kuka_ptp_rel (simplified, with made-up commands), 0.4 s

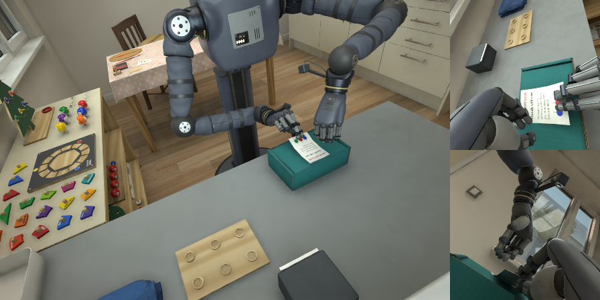R joints 22 21 -88 103 -82 -84 98, 437 8 860, 92 5 -39, 39 2 92, 0, tips 14 39 124, 23 50 125, 6 52 125, -10 42 59, -22 40 53. L joints 75 35 -87 104 71 -64 16, 494 57 885, -12 17 -98, -56 80 21, 11, tips 15 -34 125, 21 -59 125, 4 -59 126, -13 -60 121, -28 -62 109. Torso joints 686. Base. Camera 997 -373 1410, -74 17 -65, 36 92 -17

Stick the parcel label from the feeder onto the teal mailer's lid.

L: PTP_REL {A1 -2.51, A2 -4.16, A3 -1.35, A4 -0.90, A5 -4.71, A6 0.73, A7 4.17}
L: GRIP(10.7)
